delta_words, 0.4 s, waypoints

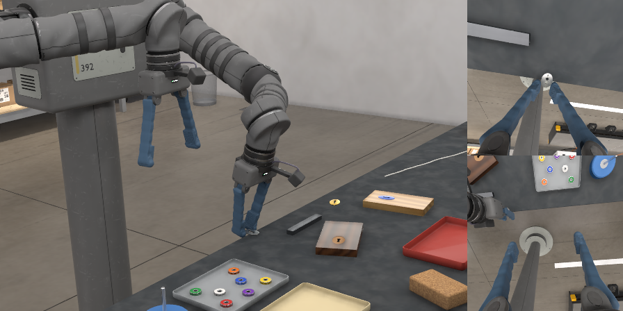R -139 379 1324, 0 100 0, -58 0 -81, 124. L -2 580 1419, -20 97 16, -64 -1 -77, 20. Camera 591, -1 28 96, 100 4 0

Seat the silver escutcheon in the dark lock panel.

L right 23 up 34 near 17 tipnear 1 ccw 6 tipright 1 close 1
